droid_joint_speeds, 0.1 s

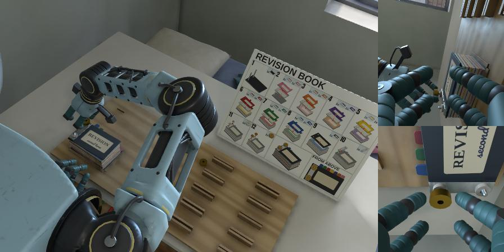R joints 101 -1 -115 86 107 -42 -96, 418 158 99, 3 41 -91, -100 8 0, 30, tips 19 -23 131, 19 23 131, -19 23 131, -19 -22 131. L joints 10 32 -104 127 -82 -99 97, 266 45 105, 99 -6 -10, -11 -17 -98, 17, tips 19 17 131, 19 -16 131, -19 -16 131, -19 16 131. Torso joints 672. Base. Camera -67 -373 897, 60 24 -77, 47 -88 9

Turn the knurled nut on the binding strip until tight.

[0.01, -0.32, 0.02, -0.38, 0.14, -0.51, -0.06, 0.74, 0.000, 0.000, 0.000, 0.000, 0.000, 0.000, 0.000, 0.000, 0.000, 0.000, 0.000, 0.000, 0.00, 0.00, 0.00, 0.00, 0.00, 0.00, 0.00, 0.85, 0.000, 0.000, 0.000, 0.000, 0.000, 0.000, 0.000, 0.000, 0.000, 0.000, 0.000, 0.000, 0.000, 0.000, 0.000, 0.00]
